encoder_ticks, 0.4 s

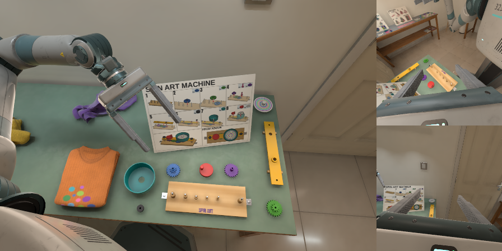R joints -8 49 77 140 -76 80 5, 378 -457 462, 90 41 -15, 40 -91 -5, 122. L joints 84 56 -70 133 -58 54 -30, 401 62 348, -16 -80 -58, -98 20 0, 105. Torso joints 632. Base. Camera 217 -143 832, 43 27 -86, 52 -86 -2
1956,2604,2922,3638,1186,2955,2102,122,3000,2689,1249,3557,1391,2661,1703,105,632,0,0,2048

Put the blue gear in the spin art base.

1920,2520,2776,3631,1145,2979,1945,92,2898,2753,1125,3645,1086,2511,1853,74,630,0,0,2048
